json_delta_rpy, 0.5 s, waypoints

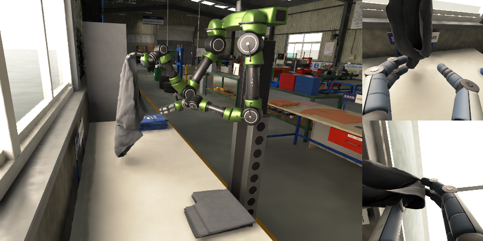R 674 -151 680, 95 32 5, -5 -1 100, 0, tips 0 -5 145, 12 5 148, -12 4 147. L 474 -113 367, 90 -28 -32, -30 -95 0, 60, tips 0 39 146, 12 -38 147, -12 -38 147. Base. Camera 813 1371 746, -29 -91 -28, -96 29 3

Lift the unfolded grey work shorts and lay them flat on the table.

{"right": {"position": {"x": 0.1, "y": -0.2, "z": 0.4}, "rotation": {"roll": 0.0, "pitch": -0.1, "yaw": 0.1}, "thumb": {"thumb_x": 0.0, "thumb_y": 32.3, "thumb_z": -22.5}, "index": {"index_x": 0.0, "index_y": -27.1, "index_z": -16.4}, "middle": {"middle_x": 0.0, "middle_y": -25.8, "middle_z": -14.7}}, "left": {"position": {"x": 80.8, "y": -12.3, "z": 1.5}, "rotation": {"roll": 3.7, "pitch": 11.9, "yaw": 6.1}, "grip": 0.48, "thumb": {"thumb_x": 0.0, "thumb_y": 0.3, "thumb_z": 0.0}, "index": {"index_x": 0.0, "index_y": -0.4, "index_z": 0.0}, "middle": {"middle_x": 0.0, "middle_y": -0.4, "middle_z": 0.0}}, "base": {"forward": 0.0, "left": -0.1, "turn_left": 0.0}}
